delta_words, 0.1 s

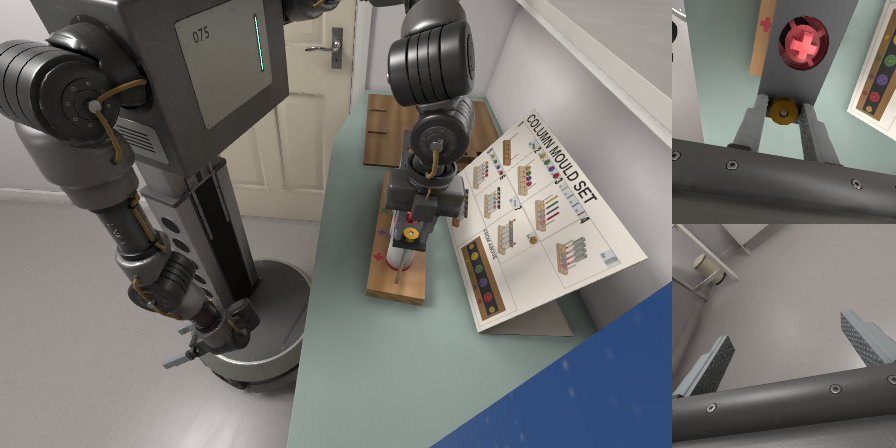R -417 900 352, -90 37 -25, -10 39 92, 110. L 143 433 372, 0 100 0, 99 0 -16, 33. Base. Camera 1487, 2 74 67, 100 -2 0

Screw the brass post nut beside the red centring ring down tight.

R right 0 L left 1 away 1 ccw 30 B500500500
